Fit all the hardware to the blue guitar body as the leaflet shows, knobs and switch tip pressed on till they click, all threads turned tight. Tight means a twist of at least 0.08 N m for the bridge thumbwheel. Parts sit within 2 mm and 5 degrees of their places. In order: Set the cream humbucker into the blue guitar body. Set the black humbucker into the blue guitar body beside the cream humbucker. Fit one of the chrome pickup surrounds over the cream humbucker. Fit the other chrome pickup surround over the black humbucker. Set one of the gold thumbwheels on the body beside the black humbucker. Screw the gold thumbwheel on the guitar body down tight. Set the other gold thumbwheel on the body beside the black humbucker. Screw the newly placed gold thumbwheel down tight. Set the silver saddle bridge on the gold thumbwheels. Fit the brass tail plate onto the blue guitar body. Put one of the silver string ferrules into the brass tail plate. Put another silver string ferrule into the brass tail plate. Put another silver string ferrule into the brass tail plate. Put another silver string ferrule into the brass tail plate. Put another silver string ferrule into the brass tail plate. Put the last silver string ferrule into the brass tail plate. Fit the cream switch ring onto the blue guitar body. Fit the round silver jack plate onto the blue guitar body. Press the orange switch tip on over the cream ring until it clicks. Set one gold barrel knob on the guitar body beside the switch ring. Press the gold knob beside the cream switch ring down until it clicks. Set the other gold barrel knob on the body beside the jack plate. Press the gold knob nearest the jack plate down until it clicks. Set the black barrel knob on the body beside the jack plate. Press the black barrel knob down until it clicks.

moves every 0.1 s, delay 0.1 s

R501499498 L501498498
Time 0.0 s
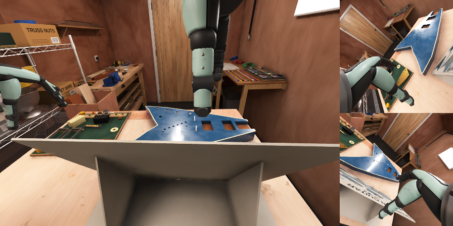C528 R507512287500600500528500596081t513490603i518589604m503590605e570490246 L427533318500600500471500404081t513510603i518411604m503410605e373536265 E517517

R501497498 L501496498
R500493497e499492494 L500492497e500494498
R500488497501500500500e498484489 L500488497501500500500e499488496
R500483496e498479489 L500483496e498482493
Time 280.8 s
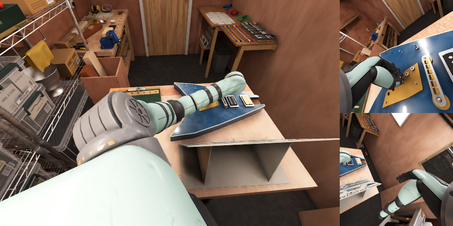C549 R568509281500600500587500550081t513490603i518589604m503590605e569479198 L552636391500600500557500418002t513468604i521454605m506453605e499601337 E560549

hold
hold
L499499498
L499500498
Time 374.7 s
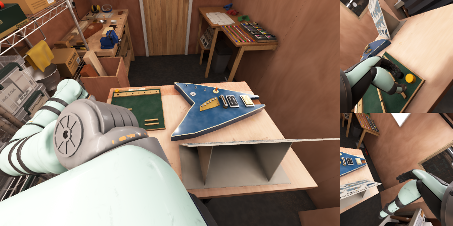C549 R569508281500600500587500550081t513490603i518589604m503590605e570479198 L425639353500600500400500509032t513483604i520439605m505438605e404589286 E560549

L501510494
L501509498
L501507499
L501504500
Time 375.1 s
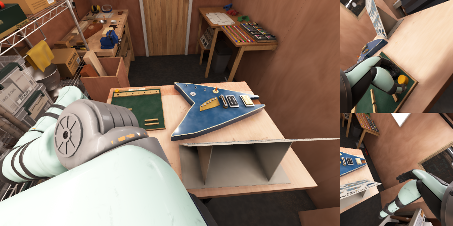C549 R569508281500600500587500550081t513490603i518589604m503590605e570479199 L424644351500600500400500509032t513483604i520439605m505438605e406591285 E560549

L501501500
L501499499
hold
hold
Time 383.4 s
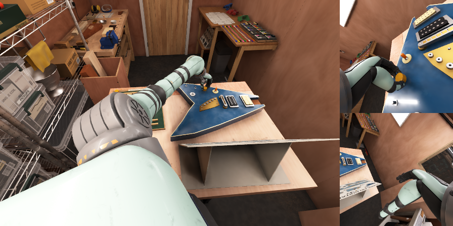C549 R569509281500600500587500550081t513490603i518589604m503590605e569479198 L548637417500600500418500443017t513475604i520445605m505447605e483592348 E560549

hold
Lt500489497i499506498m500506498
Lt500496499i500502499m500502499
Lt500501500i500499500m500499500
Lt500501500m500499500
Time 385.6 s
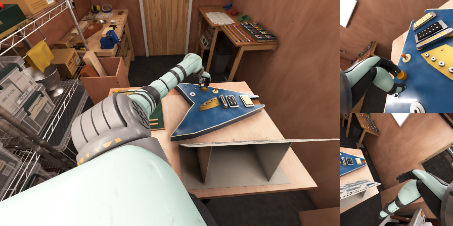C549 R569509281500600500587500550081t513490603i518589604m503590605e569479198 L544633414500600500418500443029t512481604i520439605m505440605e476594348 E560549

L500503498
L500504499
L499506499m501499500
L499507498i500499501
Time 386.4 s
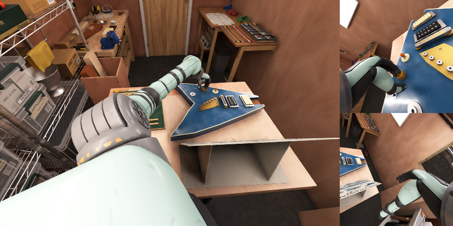C548 R569509281500600500587500550081t513490603i518589604m503590605e570479200 L545634415501600501418502443029t512481604i520440605m505440604e477594349 E560549

hold
Lm501497502
hold
hold
L499504499t500502501i500496502m500495503
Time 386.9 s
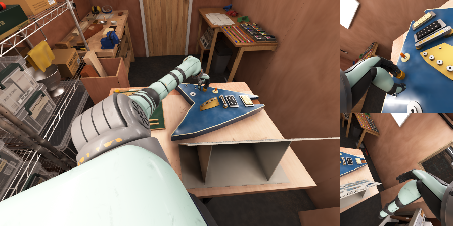C548 R569509281500600500587500550081t513490603i518589604m503590605e570479200 L545634416502600502418503443029t512481604i520440605m506440604e477595349 E560549

L499494499
L500488499t500501500i500497501m500496502
L498484499499499501500i500500499m500498500
L486485498500492500500i500501499m500502499
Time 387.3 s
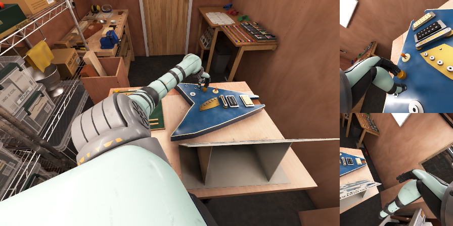C549 R569509281500600500587500550081t513490603i518589604m503590605e569479198 L544631414500600500418500442034t512483605i520436607m506436607e475593348 E560549

L472489496500486500500i500502499m500503498
L465493497500483500500
L464497499500481500500
L466498500500481500500
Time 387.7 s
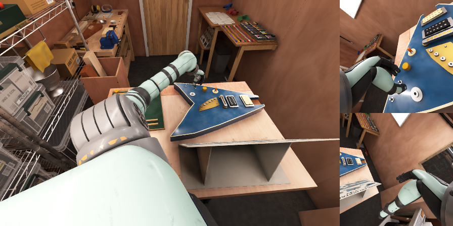C549 R569509281500600500587500550081t513490603i518589604m503590605e569479198 L532628414500600500432500426032t512483604i520438605m506438605e463595347 E560549

L466498500500481501500e479506492
L467498500500482501500
L466498499500482500500
L466497498500481500500
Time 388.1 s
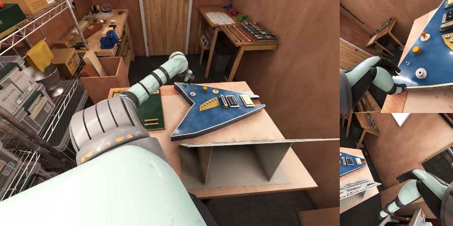C549 R569508281500600500587500550081t513490603i518589604m503590605e569479198 L517628414500600500456500410032t512483604i520438605m506439605e453597342 E560549

L465497498500481501500
L465498499500481501500
L465498499500482500500
L466498499500482500500
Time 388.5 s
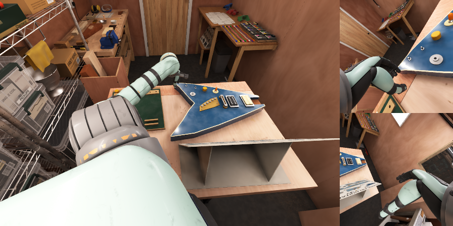C549 R569508281500600500587500550081t513490603i518589604m503590605e569479198 L502627415500600500483500401032t512483604i520438605m506439605e447598339 E560549

L466499499500481501500
L466499499500481501500
L466498499500481500500
L466498499500482500500
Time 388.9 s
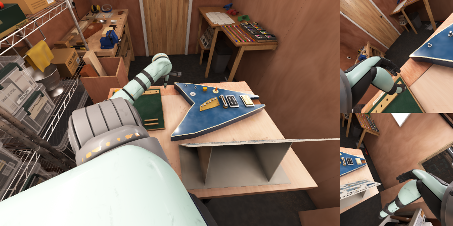C549 R569508281500600500587500550081t513490603i518589604m503590605e569479198 L487627415501600500512500401032t512483604i520438605m506439605e442600335 E560549

L466498499500482501500
L465499499500481501500
L466499499500481501500
L466498499500482501500
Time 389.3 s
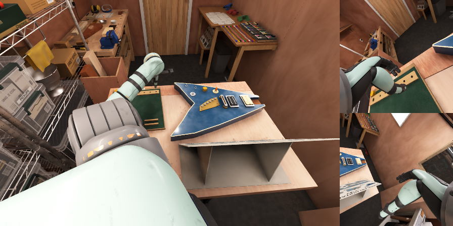C549 R569508281500600500587500550081t513490603i518589604m503590605e570479198 L472627415501600500540500408032t512483604i520438605m506439605e440601332 E560549

L466498499500482500500
L466499499500481500500
L466499499500481501500
L466499499500481501500
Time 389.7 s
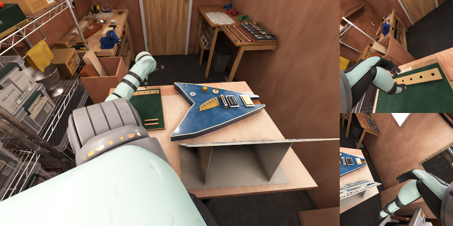C549 R569508281500600500587500550081t513490603i518589604m503590605e570479198 L457627415501600500564499423032t512483604i520438605m506439605e440602331 E560549

L466499499500481501500e499497502
L467499499500482501500
L466499500500482501500
L466499500500481501500
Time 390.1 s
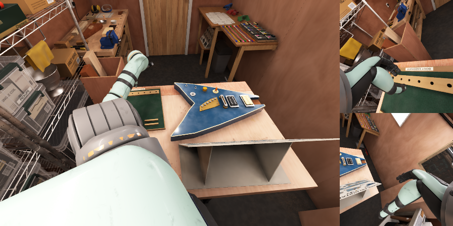C549 R569509281500600500587500550081t513490603i518589604m503590605e570479198 L442628415501600499583499444032t512483604i520438605m506439605e440601332 E560549

L467498499500481501500
L467499499500482501500
L467499499501482501500
L471500499501484500500
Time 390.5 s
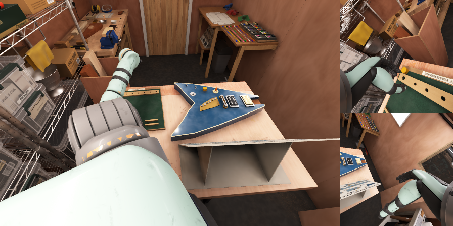C549 R569509281500600500587500550081t513490603i518589604m503590605e570479198 L427628415500600499595499470032t512483604i520438605m506439605e441598335 E560549

L475504499500486500500
L480509499500489501500
L486514499500493501500e496492503
L493513499
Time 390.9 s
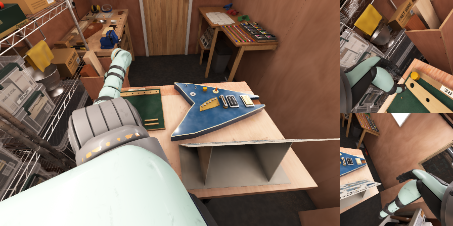C549 R569508281500600500587500550081t513490603i518589604m503590605e570479198 L417632415501600499599499489032t512483604i520438605m506439605e440594338 E560549

L498510498501499500500
hold
L501500498
hold
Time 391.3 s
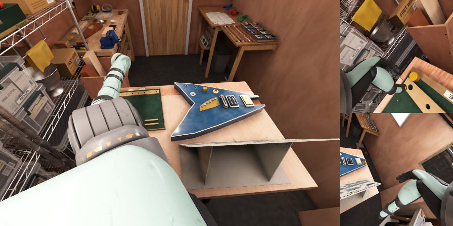C549 R569508281500600500587500550081t513490603i518589604m503590605e570479198 L415636415500600500600500491032t512483604i520438605m506439605e440595337 E560549

L500498499
hold
L500499500
L501504506
L502509513
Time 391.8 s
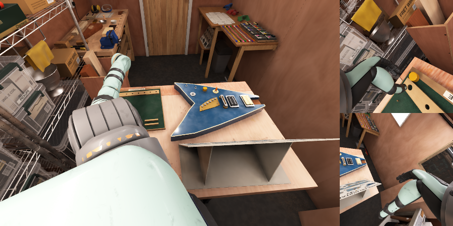C549 R569508281500600500587500550081t513490603i518589604m503590605e570479198 L415637417500600500600500491032t512483604i520438605m506439605e441593339 E560549

L502510513
L501510510
L501509504500500500500
L500507500
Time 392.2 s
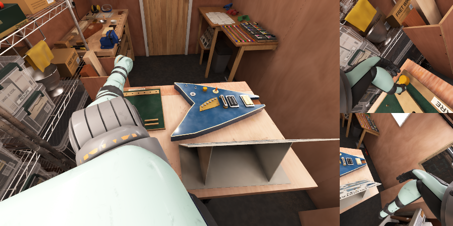C549 R569509281500600500587500550081t513490603i518589604m503590605e570479197 L416643422500600499600500491032t512483604i520438605m506439605e446588345 E560549

L500505498
L500503497
hold
hold
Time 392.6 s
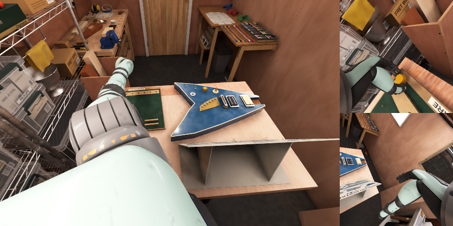C549 R569508281500600500587500550081t513490603i518589604m503590605e570479198 L416645422500600500600500491032t512483604i520438605m506439605e447588345 E560549

hold
Lt500496500i500505500m500505500
hold
Lt500496500i500505500m500505500
Lt500496500i500506500m500505500
Lt500496500i500505500m500505500
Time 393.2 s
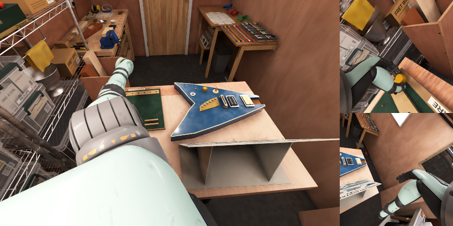C549 R569508281500600500587500550081t513490603i518589604m503590605e570479198 L416645422500600500600500491023t512479604i520444605m506444605e447588345 E560549

Lt500501500i500506500m500505500
Lt501497499i500502499m500501499
Lt501489497i499504498m499503498
Lt502481495i499505498m499505497
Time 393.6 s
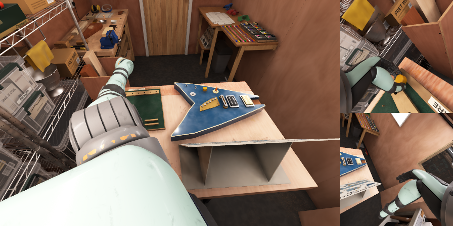C549 R569508281500600500587500550081t513490603i518589604m503590605e570479198 L416645422500600500600500491020t513479604i520448605m506447605e447588345 E560549

Lt502481495i499507498m499507497
Lt501483495i499508498m500508497
Li498509497m500509497
L500496498
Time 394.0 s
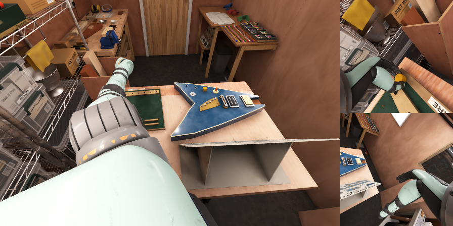C549 R569508281500600500587500550081t513490603i518589604m503590605e570479198 L416645422500600500600500491017t513476604i521447605m505446605e447588345 E560549

L500493498
L500485498
L500474498t500487496i499507498m500507497
L504466499500501500500t500489497i499506498m500506498
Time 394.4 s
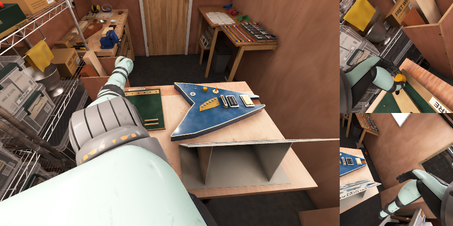C549 R569508281500600500587500550081t513490603i518589604m503590605e570479198 L416641422500600500600500491017t513476604i520447605m505446605e445589344 E560549

L509463498500503500500t500488497
L521470498500507500500t501486496i499507498m500507497
L536481499500513500500t501484495i499508498m500508497
L545490499500517500500t501483495e506514494
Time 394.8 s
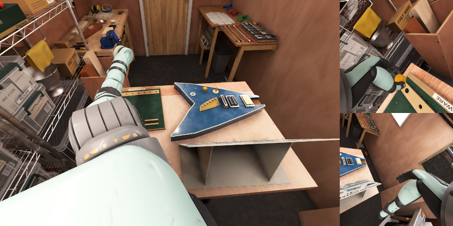C549 R569508281500600500587500550081t513490603i518589604m503590605e570479198 L423628422500600500598500483017t512477604i520448605m506446605e445592342 E560549

L548495499500518500500e507513494
L549498499500518500500e509511496
L548498499499518500500
L548498499499518499500
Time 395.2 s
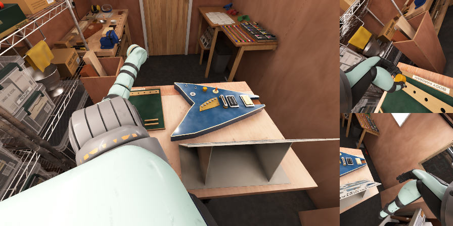C549 R569509281500600500587500550081t513490603i518589604m503590605e570479198 L443626422499600500590501457017t512476604i520448605m506446605e448598340 E560549

L548498500500518499500
L548498499500518499500
L548498499500518499500e509501502
L547498499500518499500e508499504
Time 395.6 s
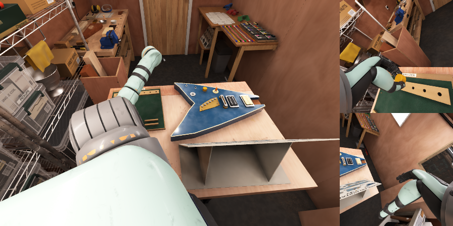C549 R569509281500600500587500550081t513490603i518589604m503590605e570479198 L465626422499600500575500434017t512476604i520448605m506446605e453600340 E560549

L547498499500518499500
L547498499500518499500
L547498499500518499500
L547499499500518499500
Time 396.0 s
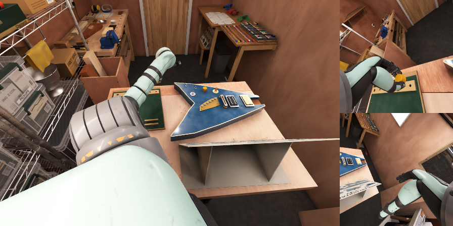C549 R569508281500600500587500550081t513490603i518589604m503590605e569479198 L486626422499600500554500416017t512476604i520448605m506446605e459599342 E560549

L547499499500518499500
L547499499500518499500
L547499499500518499500e516492508
L546499499500518499500
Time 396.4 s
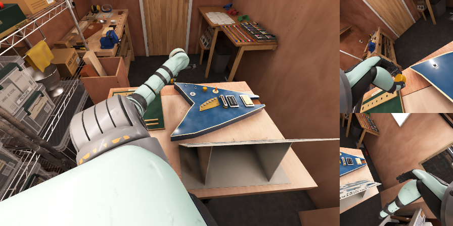C549 R569509281500600500587500550081t513490603i518589604m503590605e569479198 L507626423500600499529500404017t512476604i520448605m506446605e467597345 E560549

L545498499500518499500
L542499499501516499500
L538500499501514499500t502484495m499509496
L531502499500512499500
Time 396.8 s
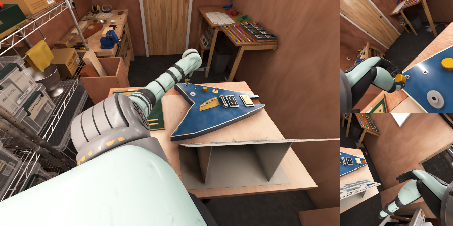C549 R569509281500600500587500550081t513490603i518589604m503590605e569479198 L526627423499600500504500400017t512476604i520448605m506446605e476595347 E560549

L524506499500510500500
L516508499500507500500
L507508498
L501506498
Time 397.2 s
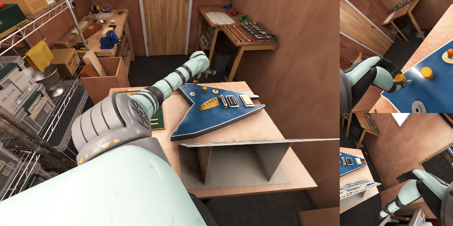C549 R569509281500600500587500550081t513490603i518589604m503590605e569479198 L536630423499600499491499400017t513476604i520448605m505446605e480594348 E560549

hold
hold
hold
L499499498
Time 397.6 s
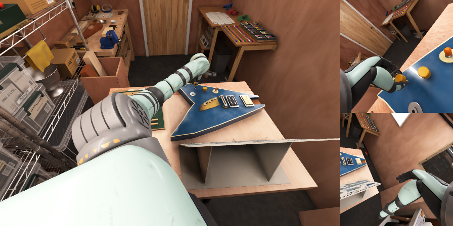C549 R569509281500600500587500550081t513490603i518589604m503590605e569479198 L536632423500600499491499400017t513476604i520448605m505446605e481594348 E560549

L500500497
L500501497
L499501497
L499501498
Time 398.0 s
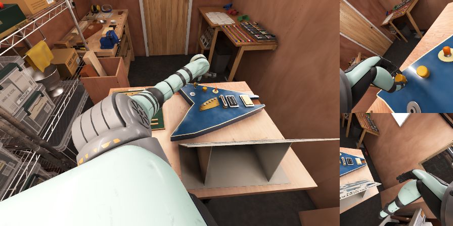C549 R569509281500600500587500550081t513490603i518589604m503590605e569479198 L536633422499600499491499400017t513476604i520448605m505446605e480595347 E560549

L500500498
L500499498
L500500498
hold
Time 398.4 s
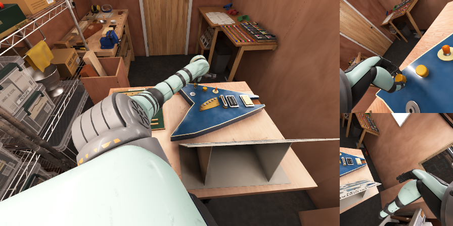C549 R569509281500600500587500550081t513490603i518589604m503590605e569479198 L536634422500600500491500400017t513476604i520448605m505446605e480595347 E560549

L499501499
L499503499
L500503498
L500503498
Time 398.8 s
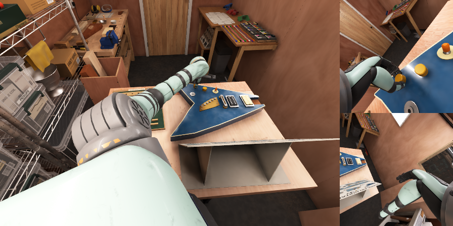C549 R569509281500600500587500550081t513490603i518589604m503590605e569479198 L536636422500600499491499400017t513476604i520448605m505446605e480595347 E560549

hold
hold
hold
Lt500492498i499504499m500504499
Lt499500500i500501500m500501500
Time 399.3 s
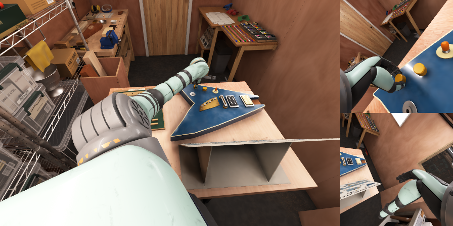C549 R569509281500600500587500550081t513490603i518589604m503590605e569479198 L536637422500600500491500400017t513476604i520448605m505446605e481595347 E560549

Lt500501500i500499500m500499500
Lt500501500i500498500m500498500
Lt500501500i500497500m500497500
Lt500502500i500497500m500497500
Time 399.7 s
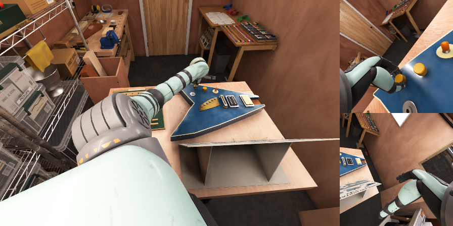C549 R569509281500600500587500550081t513490603i518589604m503590605e569479198 L536637422500600500491499400022t512479604i520446606m505444605e481595347 E560549

Lt500505500i500494500m500495500
Lt500503500
hold
hold
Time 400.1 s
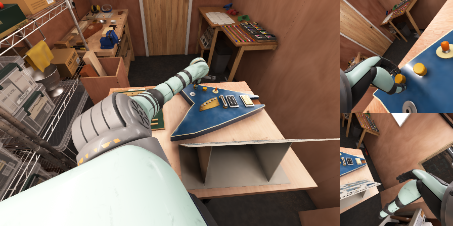C549 R569509281500600500587500550081t513490603i518589604m503590605e569479198 L536637422500600499491499400030t512482604i520440606m506440605e481595347 E560549

L499495498
L499490499
L499488498
L500489497
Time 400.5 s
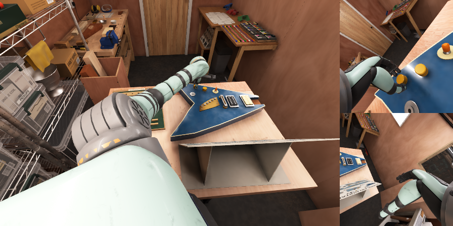C549 R569509281500600500587500550081t513490603i518589604m503590605e569479198 L536634422500600500491500400030t512482604i520440606m506439605e480595347 E560549

L499491494
L499494490
L498497487
L497499488
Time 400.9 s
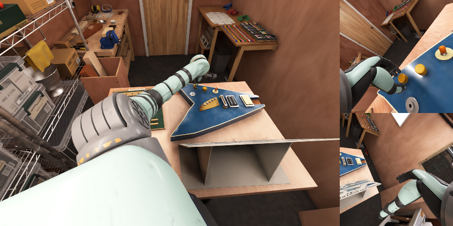C549 R569509281500600500587500550081t513490603i518589604m503590605e569479198 L535632419500600500491500400030t512482604i520440606m506439605e478597346 E560549

L498500492
L499502496
L500503498
L500503499
